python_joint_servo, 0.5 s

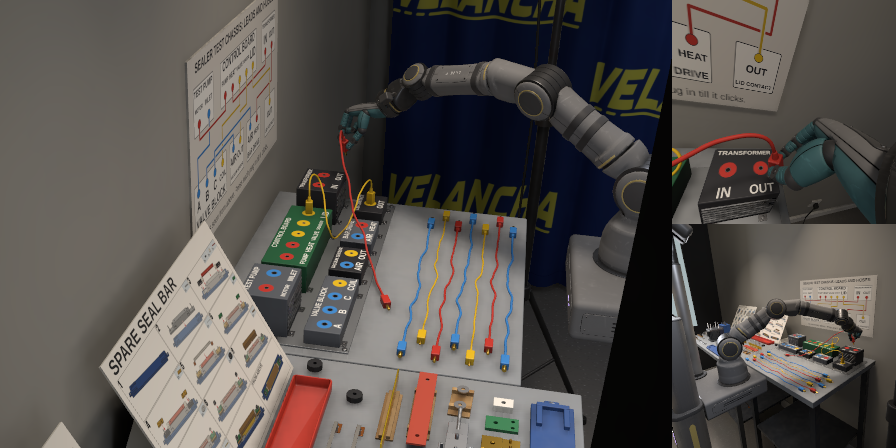R joints 19 52 -21 58 -119 -38 159, 673 -242 164, 33 37 -87, 83 -56 8, 3, tips 12 27 104, 13 49 105, 5 38 53. Torso joints 574. Base. Camera 341 1757 969, 15 -88 -44, -98 -19 3
arm.servo_j([0.332, 0.900, -0.360, 1.009, -2.084, -0.658, 2.769])
arm.gripper.move(0.003)
arm.move_thumb(0.012, 0.027, 0.104)
arm.move_index(0.013, 0.049, 0.105)
arm.move_middle(0.005, 0.038, 0.053)
torso.move(0.574)
base.move(0.000, 0.000, 0.000)

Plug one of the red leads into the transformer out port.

arm.servo_j([0.413, 1.142, -0.293, 0.721, -1.947, -0.683, 2.942])
arm.gripper.move(0.000)
arm.move_thumb(0.015, 0.051, 0.094)
arm.move_index(0.018, 0.026, 0.094)
arm.move_middle(0.005, 0.038, 0.052)
